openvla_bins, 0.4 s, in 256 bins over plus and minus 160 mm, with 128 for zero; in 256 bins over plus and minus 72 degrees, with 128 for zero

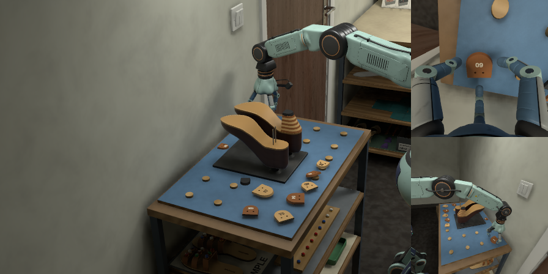R 241 -100 2185, 8 88 47, -70 38 -60, 74, tips 0 -45 147, 39 22 147, -39 22 147. Base. Camera 1001, -7 -88 -47

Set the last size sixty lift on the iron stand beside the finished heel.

129 142 135 128 128 128 117 128 132 128 124 125 128 132 126 128 128 128 128
